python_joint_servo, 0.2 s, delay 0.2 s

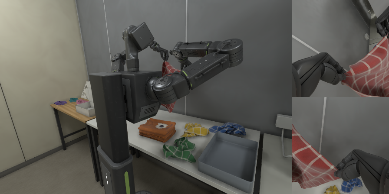R joints 120 34 -86 120 75 -81 109, 468 -6 452, 17 39 -90, 98 -20 10, 0, tips 14 30 105, 18 42 105, 5 42 106, -11 38 102, -23 40 92. L joints 136 55 -101 96 108 -67 10, 525 209 539, 20 -5 -98, -81 55 -20, 0, tips 12 -31 104, 18 -40 105, 3 -41 107, -11 -38 102, -24 -40 92. Torso joints 741. Base. Camera -357 -608 547, 60 76 -25, 77 -63 -6
right.servo_j([2.086, 0.588, -1.499, 2.087, 1.308, -1.412, 1.898])
right.gripper.move(0.000)
right.move_thumb(0.014, 0.030, 0.105)
right.move_index(0.018, 0.042, 0.105)
right.move_middle(0.005, 0.042, 0.106)
right.move_ring(-0.011, 0.038, 0.102)
right.move_little(-0.023, 0.040, 0.092)
left.servo_j([2.377, 0.962, -1.756, 1.671, 1.879, -1.169, 0.168])
left.gripper.move(0.000)
left.move_thumb(0.012, -0.031, 0.104)
left.move_index(0.018, -0.040, 0.105)
left.move_middle(0.003, -0.041, 0.107)
left.move_ring(-0.011, -0.038, 0.102)
left.move_little(-0.024, -0.040, 0.092)
torso.move(0.741)
base.move(0.000, 0.000, 0.000)

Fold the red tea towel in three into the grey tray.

right.servo_j([2.325, 0.444, -1.656, 1.845, 1.536, -1.437, 1.664])
right.move_thumb(0.017, 0.062, 0.089)
right.move_index(0.015, 0.024, 0.097)
right.move_middle(0.004, 0.032, 0.100)
right.move_little(-0.023, 0.041, 0.092)
left.servo_j([2.409, 0.948, -1.823, 1.660, 1.786, -1.219, 0.378])
left.move_thumb(0.017, -0.061, 0.089)
left.move_index(0.016, -0.024, 0.097)
left.move_middle(0.004, -0.030, 0.101)
left.move_ring(-0.010, -0.039, 0.102)
left.move_little(-0.023, -0.041, 0.092)
